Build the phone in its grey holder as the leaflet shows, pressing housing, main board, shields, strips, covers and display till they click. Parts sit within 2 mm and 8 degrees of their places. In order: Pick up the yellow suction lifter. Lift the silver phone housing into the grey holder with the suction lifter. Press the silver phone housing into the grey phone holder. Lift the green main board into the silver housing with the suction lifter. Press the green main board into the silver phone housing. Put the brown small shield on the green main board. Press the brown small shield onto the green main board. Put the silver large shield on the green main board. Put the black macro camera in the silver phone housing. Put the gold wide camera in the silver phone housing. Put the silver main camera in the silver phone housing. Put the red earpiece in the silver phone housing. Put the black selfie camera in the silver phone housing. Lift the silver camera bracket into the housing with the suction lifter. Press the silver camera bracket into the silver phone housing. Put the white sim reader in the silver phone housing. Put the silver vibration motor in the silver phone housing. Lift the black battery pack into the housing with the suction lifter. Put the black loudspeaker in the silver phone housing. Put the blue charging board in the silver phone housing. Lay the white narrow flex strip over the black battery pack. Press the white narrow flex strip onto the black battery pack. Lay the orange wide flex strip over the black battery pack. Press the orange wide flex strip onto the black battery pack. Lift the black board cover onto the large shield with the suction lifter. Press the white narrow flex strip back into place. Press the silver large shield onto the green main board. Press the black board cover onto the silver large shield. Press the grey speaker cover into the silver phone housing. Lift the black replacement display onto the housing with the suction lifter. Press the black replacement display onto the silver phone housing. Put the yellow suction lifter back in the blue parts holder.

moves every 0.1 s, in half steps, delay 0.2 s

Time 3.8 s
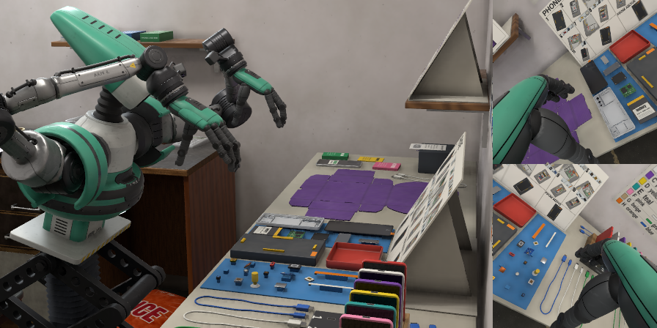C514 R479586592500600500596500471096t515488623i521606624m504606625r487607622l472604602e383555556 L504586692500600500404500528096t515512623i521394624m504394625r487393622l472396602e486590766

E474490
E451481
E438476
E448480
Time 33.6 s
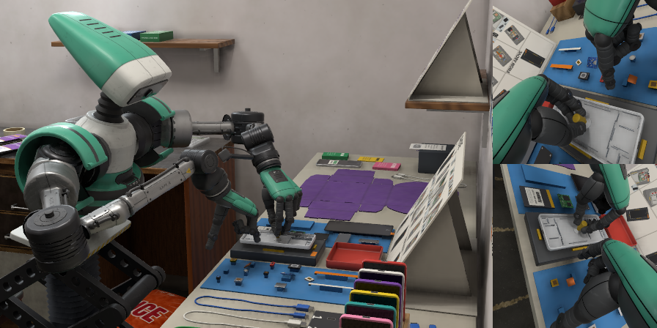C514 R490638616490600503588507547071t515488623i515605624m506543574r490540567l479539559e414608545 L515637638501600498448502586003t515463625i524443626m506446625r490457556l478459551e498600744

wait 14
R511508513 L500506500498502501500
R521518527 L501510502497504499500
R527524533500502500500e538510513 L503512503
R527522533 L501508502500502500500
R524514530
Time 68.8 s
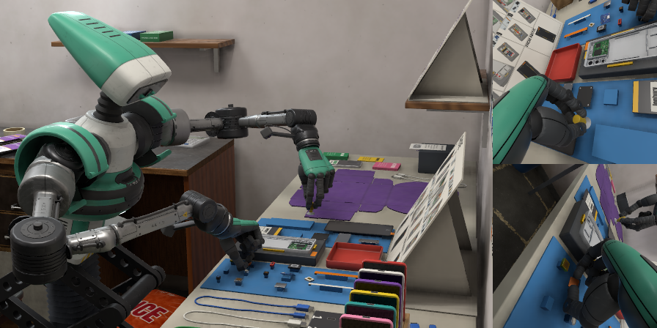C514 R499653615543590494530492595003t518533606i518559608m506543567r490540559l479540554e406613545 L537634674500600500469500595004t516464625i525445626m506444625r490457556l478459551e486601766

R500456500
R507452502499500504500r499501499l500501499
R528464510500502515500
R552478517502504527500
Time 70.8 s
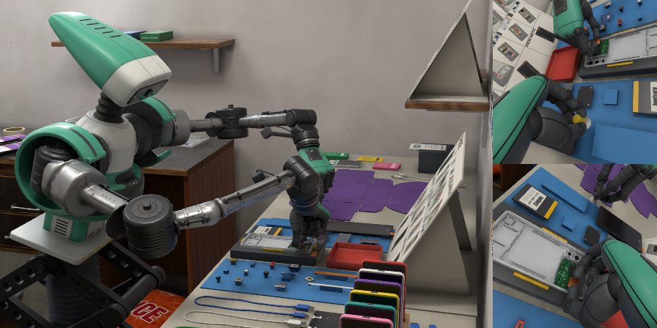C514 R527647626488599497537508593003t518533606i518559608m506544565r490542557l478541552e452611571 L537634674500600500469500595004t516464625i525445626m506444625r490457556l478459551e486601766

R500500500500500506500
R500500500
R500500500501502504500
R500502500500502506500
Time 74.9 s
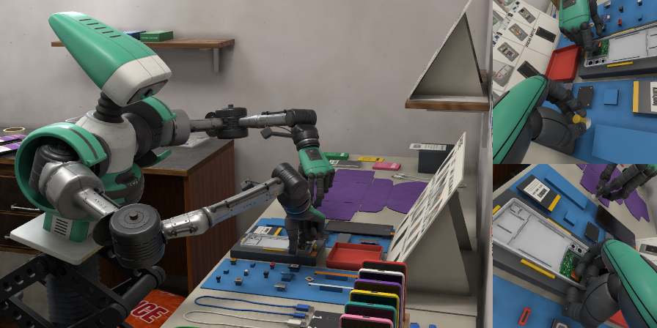C514 R526648623500600498537502593009t518530606i518564607m506543574r490541566l479539559e446614565 L537634674500600500469500595004t515464625i525445626m506444625r490457556l478459551e486601766

hold
hold
R499508498i499502502
hold
hold
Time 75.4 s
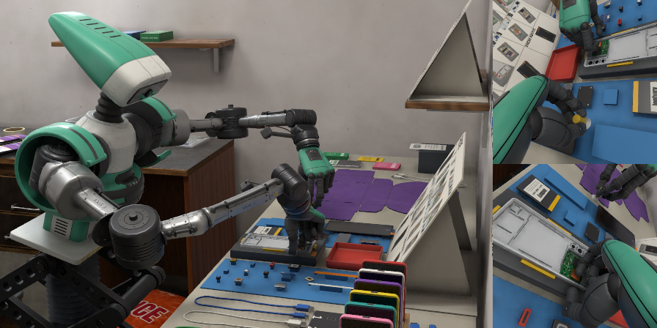C514 R526649623500600499537501593008t518530606i518563607m506543574r490541566l479539559e446615565 L537634674500600500469500595004t515464625i525445626m506444625r490457556l478459551e486601766

R499496498i499502503
R499484498
R500476500i499502502
R498474501i500500499
R498482501i500499498
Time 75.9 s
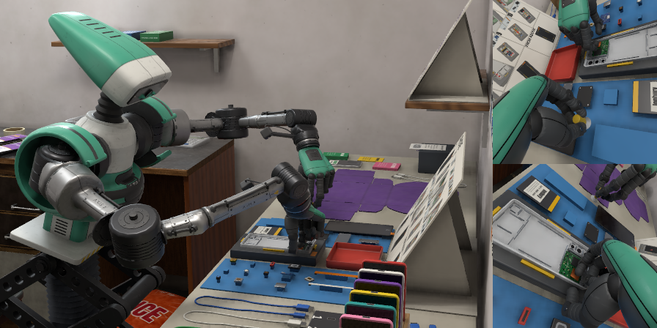C514 R526647623499600499537502593010t518530606i517565609m506543574r490541566l479539559e446614565 L537634674500600500469500595004t515464625i525445626m506444625r490457556l478459551e486601766

hold
hold
hold
R503502501502504499500t500498500i500501500
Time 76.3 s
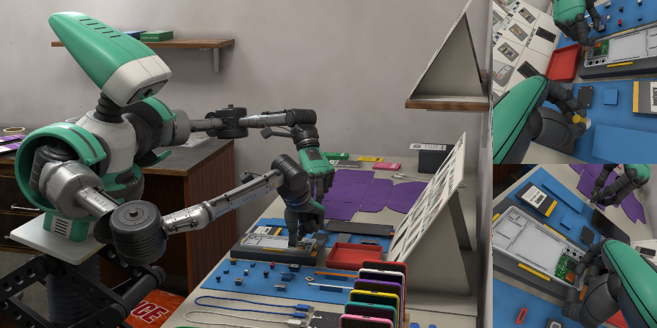C514 R526644623499600498537502593009t518529606i517565608m506543574r490541566l479539559e447613565 L537634674500600500469500595004t515464625i525445626m506444625r490457556l478459551e486601766

R504506501502510499500e496496495
R506508498500512500500t500499500
R506506498500512500500
R506508500502512499500
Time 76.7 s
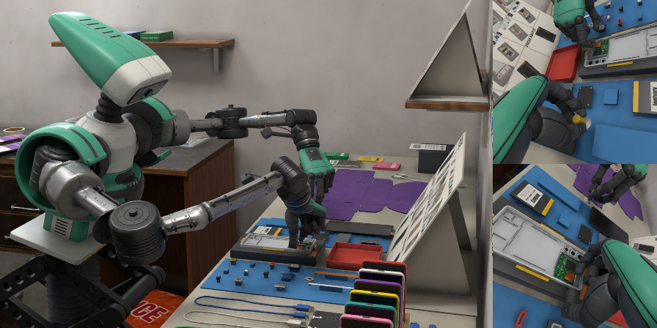C514 R526645623500600499541501591011t518528606i518566608m506543574r490541566l479539559e446613565 L537634674500600500469500595004t515464625i525445626m506444625r490457556l478459551e486601766

R506508500501512497500
R506506498501512497500
R504506499502510499500
R503504501500506500500
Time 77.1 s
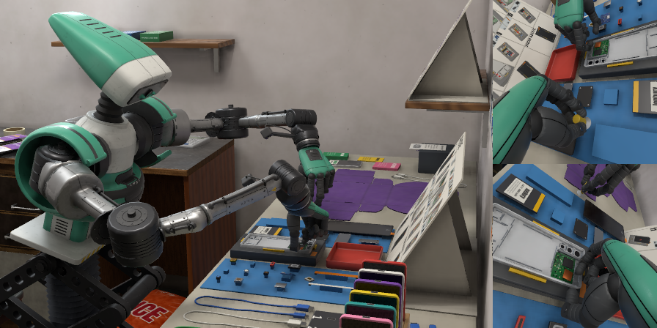C514 R528647623500600500550500586011t518528606i518566608m506543574r490541566l479539559e445613564 L537634674500600500469500595004t515464625i525445626m506444625r490457556l478459551e486601766

hold
hold
hold
R499504498
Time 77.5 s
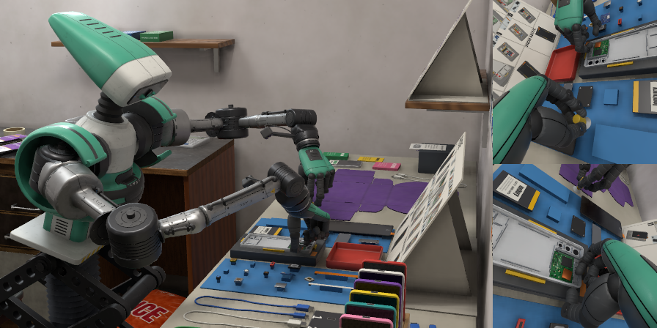C514 R529647623500600500553500585011t518528606i518566608m506543574r490541566l479539559e445614564 L537634674500600500469500595004t515464625i525445626m506444625r490457556l478459551e486601766

R499508498
R497508499
hold
R496500501
R494500502
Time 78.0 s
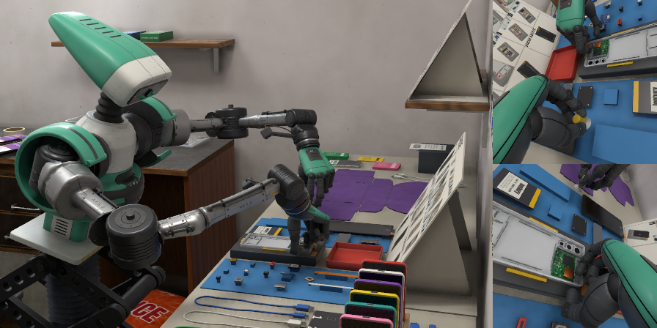C514 R528648623500600500553500585011t518528606i518566608m506543574r490541566l479539559e445614564 L537634674500600500469500595004t515464625i525445626m506444625r490457556l478459551e486601766

R496500501
hold
hold
R503490501
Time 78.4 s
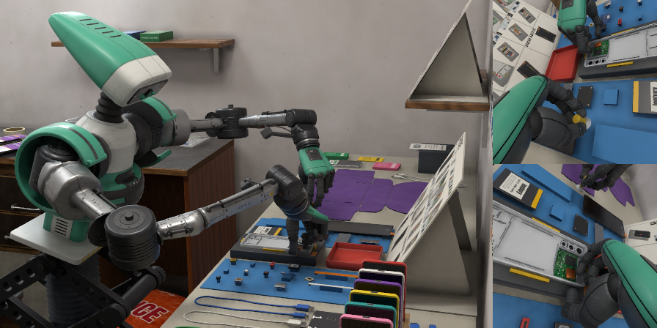C514 R528649623501600500553500585011t518528606i517566608m506543574r490541566l479539559e444614563 L537634674500600500469500595004t515464625i525445626m506444625r490457556l478459551e486601766

R504482501
R504476499
R502476499
R500484500
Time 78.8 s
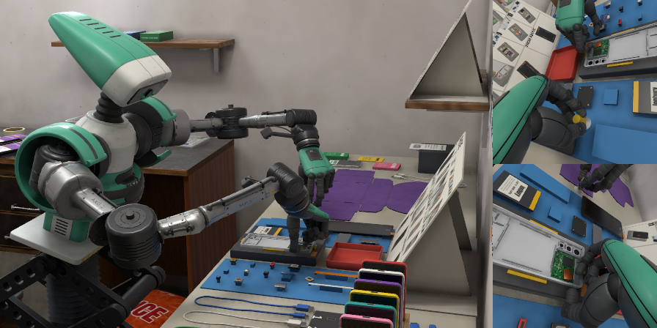C514 R528646623500600500553500585011t518528606i517566608m506543574r490541566l479539559e445613564 L537634674500600500469500595004t515464625i525445626m506444625r490457556l478459551e486601766

hold
hold
R499480503502498499500
R498466507502496499500
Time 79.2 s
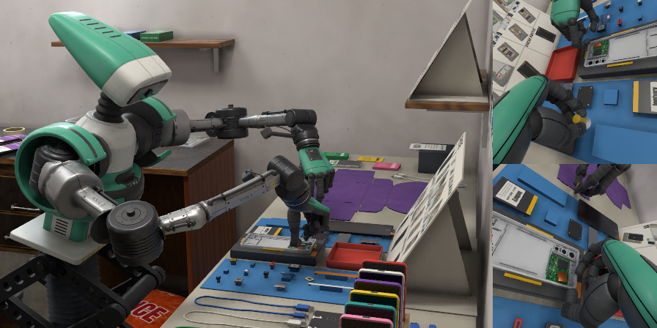C514 R529644623500600500553500585011t518528606i517566608m506543574r490541566l479539559e446612564 L537634674500600500469500595004t515464625i525445626m506444625r490457556l478459551e486601766

R498472520506488498500
R497490530509478495500
R498500534511474494500
R499500536511474494500
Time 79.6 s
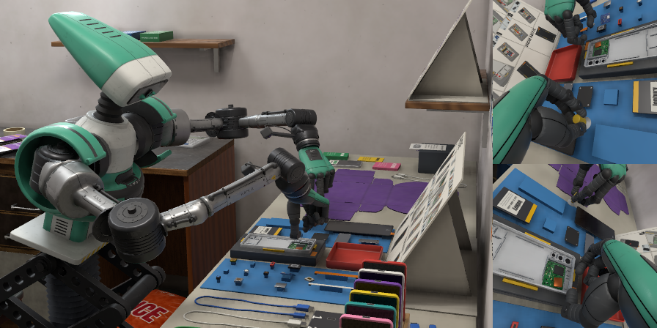C514 R528639626502600503547497588011t518528606i517566608m506543574r490541566l479539559e447612565 L537634674500600500469500595004t515464625i525445626m506444625r490457556l478459551e486601766

R496502528510480497500
R496504520506486498500
R499502509504492499500
R499500504
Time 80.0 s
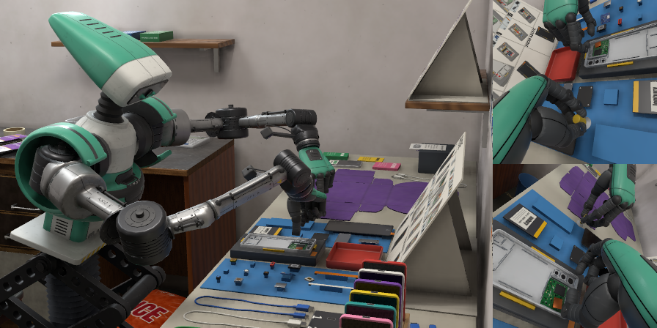C514 R528639633504599511531489594011t518528606i517566608m506543574r490541566l479539559e449615569 L537634674500600500469500595004t515464625i525445626m506444625r490457556l478459551e486601766

hold
hold
Rt500497500i500503500
Rt499491501i499508500
Rt498486503i498513502
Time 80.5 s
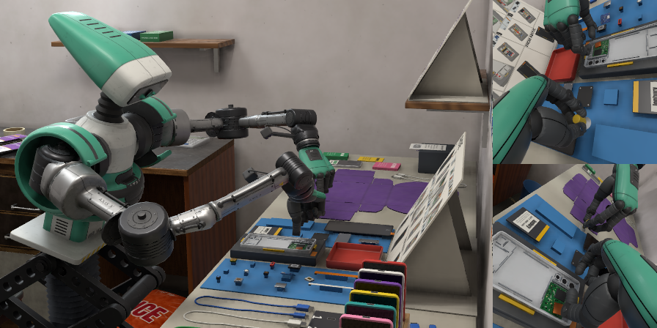C514 R528640634504599512529487595011t518528606i517566608m506543574r490541566l479539559e450615569 L537634674500600500469500595004t515464625i525445626m506444625r490457556l478459551e486601766

Rt497484509i498516510
Rt498487511i499513511
hold
Rt498497504i500502503
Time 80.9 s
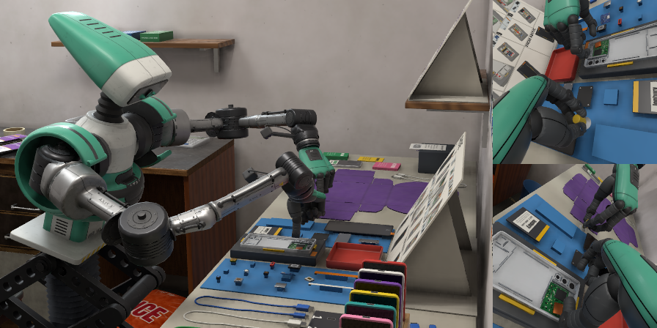C514 R528640634504599512529487595031t516515610i516579612m506543574r490541566l479539559e450615569 L537634674500600500469500595004t515464625i525445626m506444625r490457556l478459551e486601766

hold
Rt501500500
hold
hold
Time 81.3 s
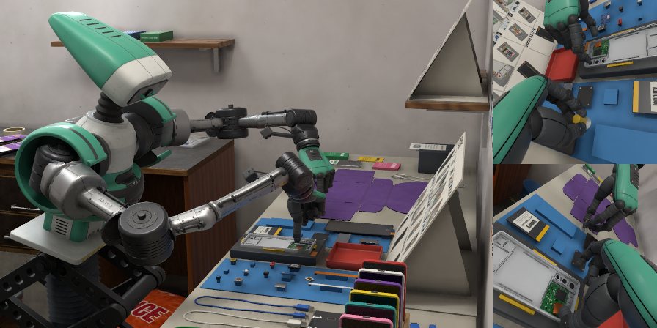C514 R528640634504599512529487595042t513508619i515586620m506543574r490541566l479539559e450615569 L537634674500600500469500595004t515464625i525445626m506444625r490457556l478459551e486601766

hold
R500500500
R500504500
R500510500
R497512499
R497512499
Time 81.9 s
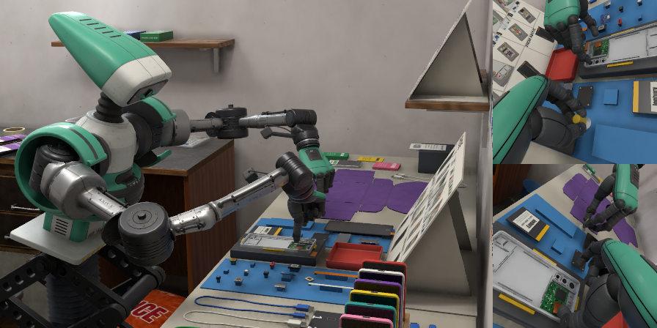C514 R528640634504599512529487595042t515507618i515586620m506543574r490541566l479539559e450615569 L537634674500600500469500595004t515464625i525445626m506444625r490457556l478459551e486601766

R500506500e499496496
hold
R500498500
hold
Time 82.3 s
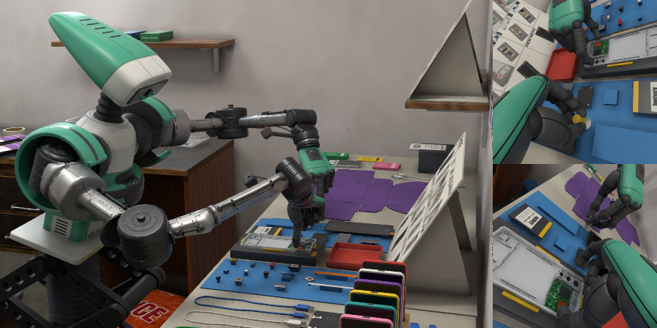C514 R528642634503599512529487595042t515507618i515586620m506543574r490541566l479539559e449615569 L537634674500600500469500595004t515464625i525445626m506444625r490457556l478459551e486601766

hold
R500502500
R500504500
R501504502
R499504503
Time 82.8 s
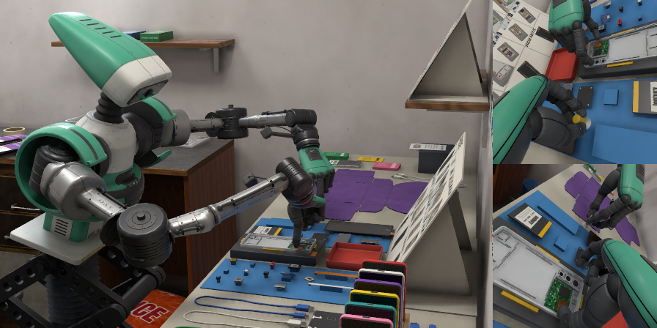C514 R528643634504599512529487595042t515507618i515586620m506543574r490541566l479539559e449616569 L537634674500600500469500595004t515464625i525445626m506444625r490457556l478459551e486601766

R498502501
hold
hold
hold
hold
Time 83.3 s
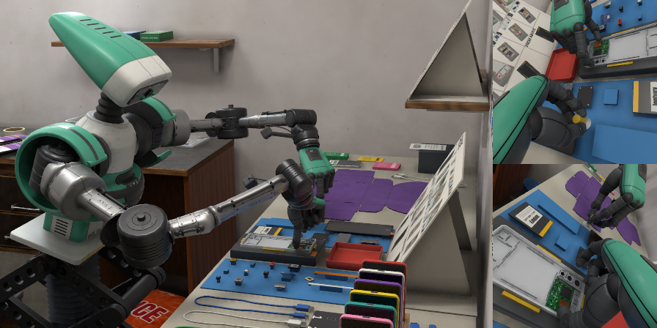C514 R528644634504599512529487595042t515507618i515586620m506543574r490541566l479539559e449616569 L537634674500600500469500595004t515464625i525445626m506444625r490457556l478459551e486601766

hold
R500500500
R501500502
hold
R501500502
R501502502
hold
R499500503
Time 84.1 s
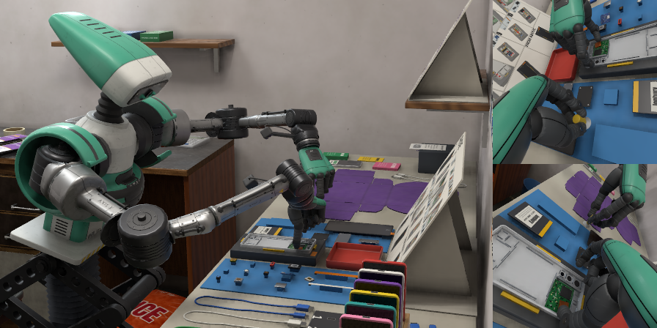C514 R528644634504599512529487595042t515507618i515586620m506543574r490541566l479539559e449616569 L537634674500600500469500595004t515464625i525445626m506444625r490457556l478459551e486601766

R499500503
R501500502
R501500502
R501500502
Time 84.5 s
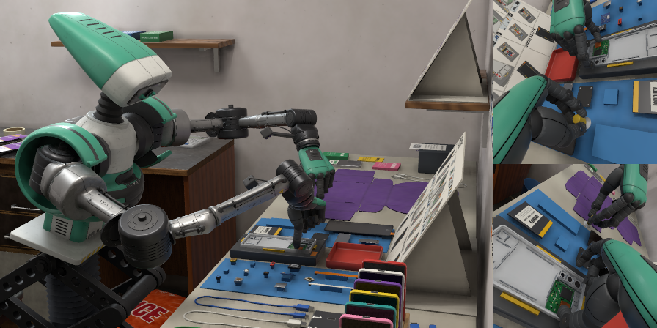C514 R528644635503599512529488595042t515507618i515586620m506543574r490541566l479539559e449616569 L537634674500600500469500595004t515464625i525445626m506444625r490457556l478459551e486601766

hold
R501500502t499500500
hold
R501500504t499501500
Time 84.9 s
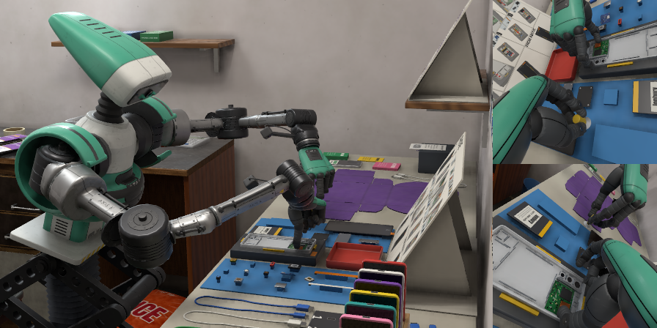C514 R528644635504599512529488595043t516507619i515586620m506543574r490541566l479539559e450616569 L537634674500600500469500595004t515464625i525445626m506444625r490457556l478459551e486601766

hold
hold
Rt499502499
Rt499503499
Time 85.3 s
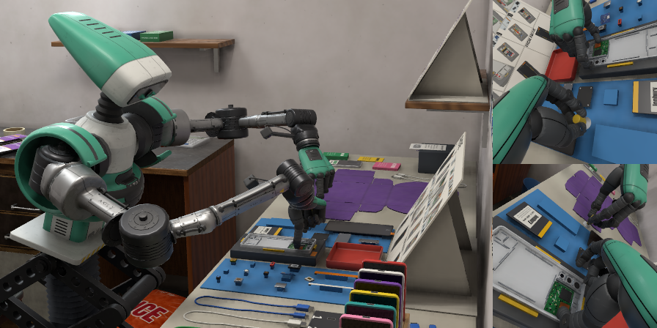C514 R528644635503599512529488595044t515506619i515586620m506543574r490541566l479539559e450616570 L537634674500600500469500595004t515464625i525445626m506444625r490457556l478459551e486601766

hold
hold
hold
R498494501
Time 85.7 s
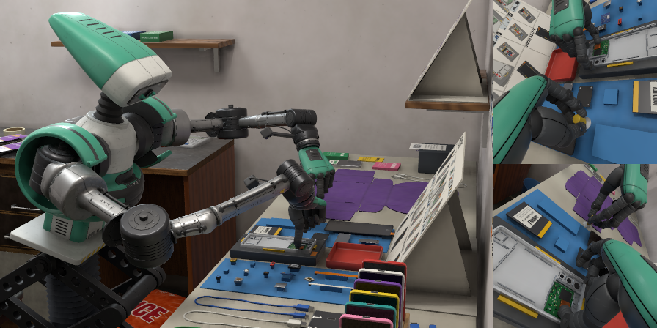C514 R528644635503599512529488595041t515508618i515586620m506543574r490541566l479539559e450616570 L537634674500600500469500595004t515464625i525445626m506444625r490457556l478459551e486601766

R498488501
R500484500t501499501
R500486500
hold
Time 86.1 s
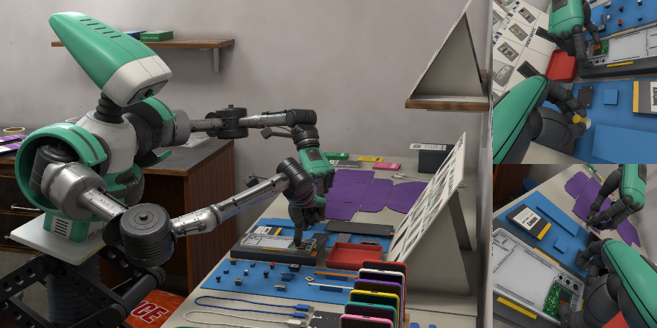C514 R528643635504599512529487595041t514509618i515586620m506543574r490541566l479539559e450616570 L537634674500600500469500595004t515464625i525445626m506444625r490457556l478459551e486601766

Rt500499500
hold
hold
R497490499500508500500
R497484499498516501500
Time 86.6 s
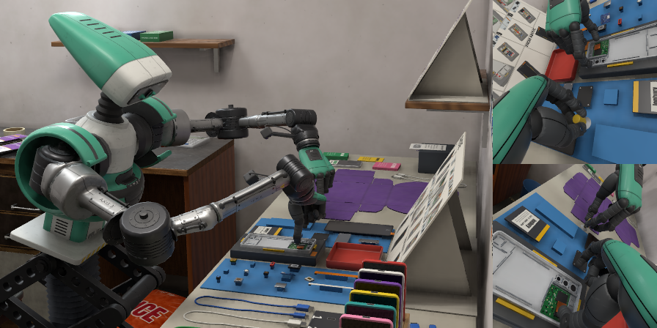C514 R528642635504599512529487595042t515507619i515586620m506543574r490541566l479539559e450615570 L537634674500600500469500595004t515464625i525445626m506444625r490457556l478459551e486601766

R497488497498524501500
R497496497499532503500
R494500496499536504500
R495498497499536503500
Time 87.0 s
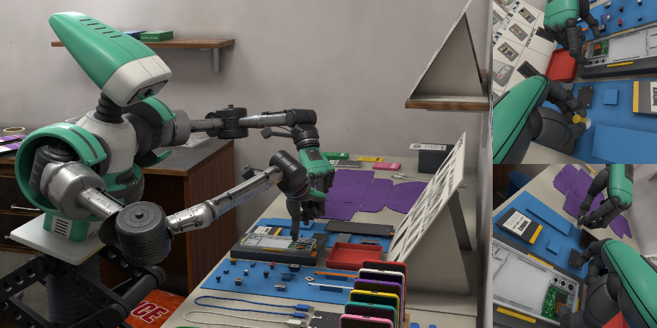C514 R528639635505599510542489590042t515507618i515586620m506543574r490541566l479539559e449614567 L537634674500600500469500595004t515464625i525445626m506444625r490457556l478459551e486601766

R497498497497534503500
R497500497497534503500
R497500497499536503500e489486487
R494500496499536503500
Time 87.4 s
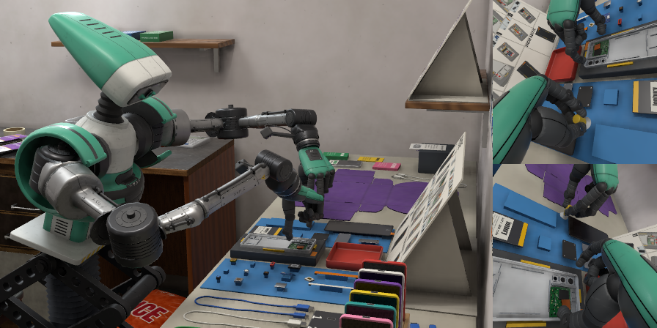C514 R527639634504600508565491576042t515507618i515586620m506543574r490541566l479539559e445613564 L537634674500600500469500595004t515464625i525445626m506444625r490457556l478459551e486601766

R494498496499536503500
R495500497497536503500
R497498497497536503500
R497500497497536505500
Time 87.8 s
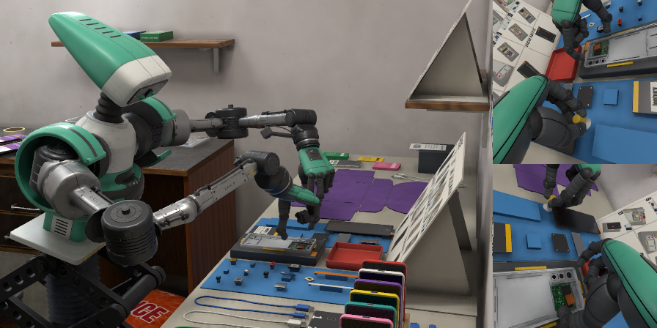C514 R526639633504600505585494553042t515507618i515586620m506543574r490541566l479539559e443611561 L537634674500600500469500595004t515464625i525445626m506444625r490457556l478459551e486601766

R497500497499534504500
R497500497499534503500
R497498497497536503500
R497498497497536503500
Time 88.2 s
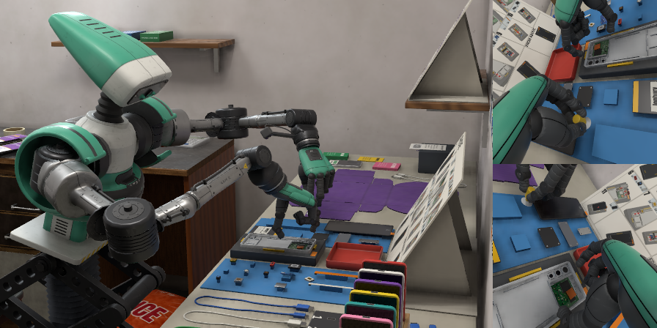C514 R526639632503600503595496532042t515507618i515586620m506543574r490541566l479539559e444610562 L537634674500600500469500595004t515464625i525445626m506444625r490457556l478459551e486601766

R497498497497534503500
R497502497497532503500
R497514497499524503500e509496508
R497522499499514503500
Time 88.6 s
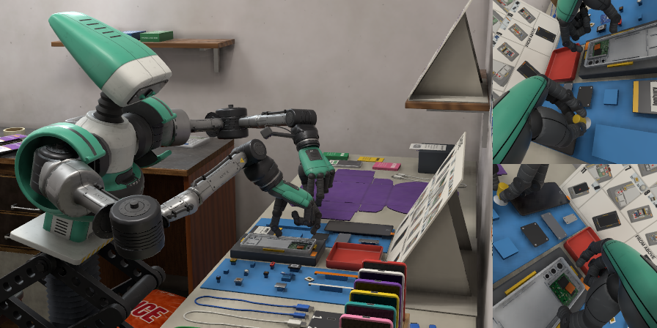C514 R525639631501600501600499506042t515507618i515586620m506543574r490541566l479539559e447609564 L537634674500600500469500595004t515464625i525445626m506444625r490457556l478459551e486601766

R500516500
hold
R498500501
hold
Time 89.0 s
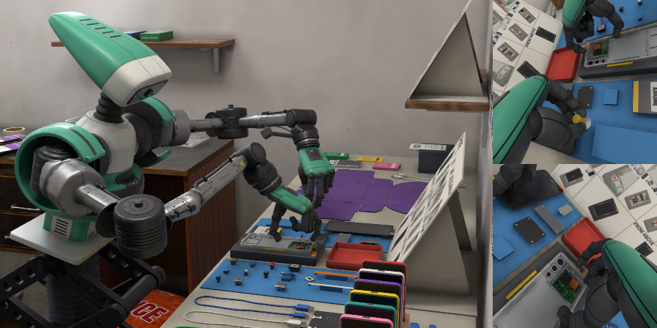C514 R525643631500600500600500497042t515507618i515586620m506543574r490541566l479539559e448610565 L537634674500600500469500595004t515464625i525445626m506444625r490457556l478459551e486601766

Rt500502497i500497496
Rt501509489i501492488
Rt501512489i501489489
Rt501511491i501490492
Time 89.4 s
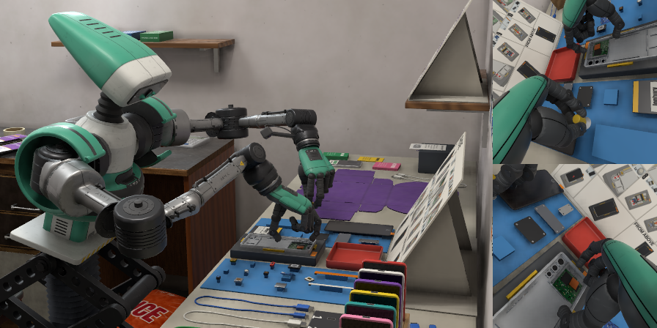C514 R525643631500600500600500497040t515508617i515584617m506543574r490541566l479539559e448610565 L537634674500600500469500595004t515464625i525445626m506444625r490457556l478459551e486601766

Rt501509497i501490498
Rt501510499i500495500
Ri500495500
Rt500501499i500498499
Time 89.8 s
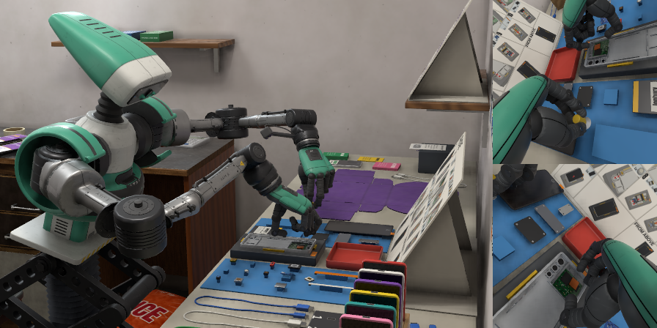C514 R525643631500600500600500497018t517524607i517570608m506543574r490541566l479539559e448610565 L537634674500600500469500595004t515464625i525445626m506444625r490457556l478459551e486601766

Rt500502498i502491496m500500498r500500498l500500499
Rt500498500i500498500m500501500r500500501l500500501
Rt500501500r500500501l500500501
Rt501508498i501493499m500500499r500500499l501500499
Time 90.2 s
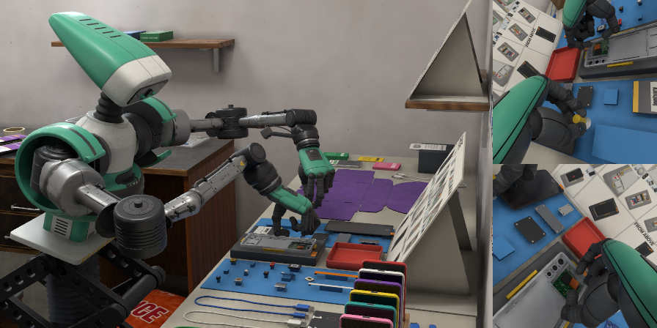C514 R525643631500600500600500497011t517527605i518563606m506543573r490540565l478539559e448610565 L537634674500600500469500595004t515464625i525445626m506444625r490457556l478459551e486601766

Rt501501501i500501501m500500501r500499500l501500500
Rr500499500
Rt500497501m500500501r500500501l500500501
hold
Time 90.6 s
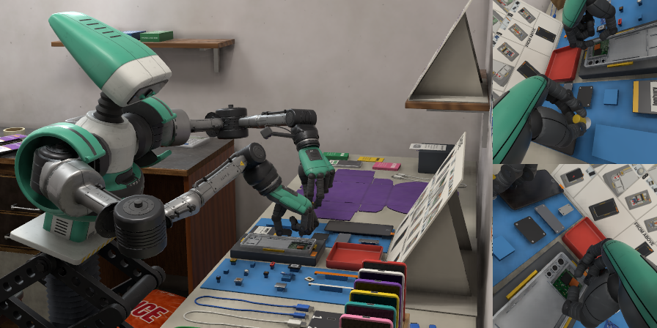C514 R525643631500600500600500497009t518530606i518564607m506544574r490540566l479539559e448610565 L537634674500600500469500595004t515464625i525445626m506444625r490457556l478459551e486601766

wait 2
R500502500
R500514500
R498528501
R498522501
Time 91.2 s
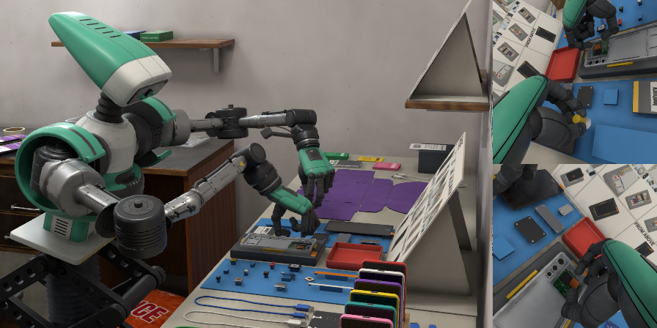C514 R525644631500600500600500497011t517529606i518566608m506544574r490540566l479539560e448610565 L537634674500600500469500595004t515464625i525445626m506444625r490457556l478459551e486601766

hold
hold
R499506498
R501510497
R501508496
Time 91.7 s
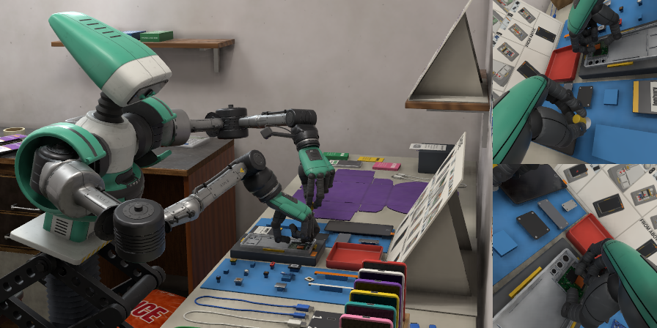C514 R525647631500600500600500497011t517529606i518566608m506544574r490540566l479539560e447612565 L537634674500600500469500595004t515464625i525445626m506444625r490457556l478459551e486601766

R499502496
R499500496
R498500494
R498500494
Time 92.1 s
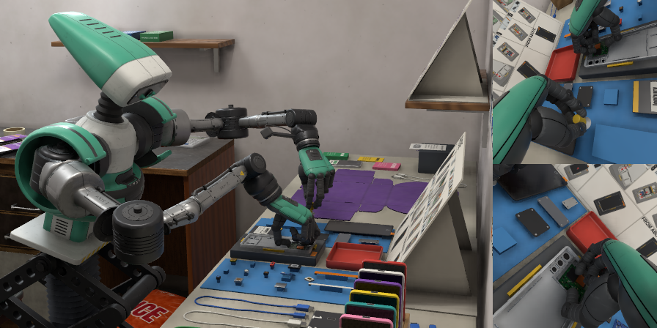C514 R525648630500600500600500497011t517529606i518566608m506544574r490540566l479539560e447612565 L537634674500600500469500595004t515464625i525445626m506444625r490457556l478459551e486601766

R498500494
R498500494
R496500495
hold
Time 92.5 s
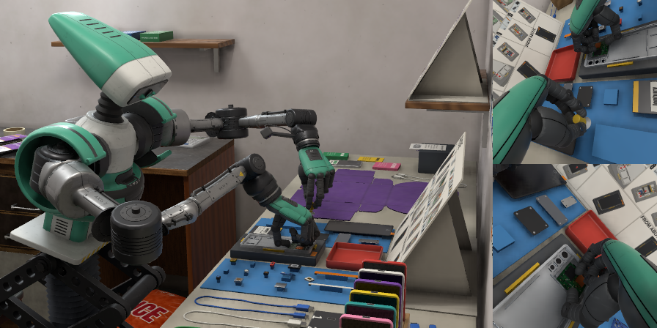C514 R525648629500600500600500497011t517529606i518566608m506544574r490540566l479539560e446612564 L537634674500600500469500595004t515464625i525445626m506444625r490457556l478459551e486601766

Ri500499500
hold
Ri499499500
hold
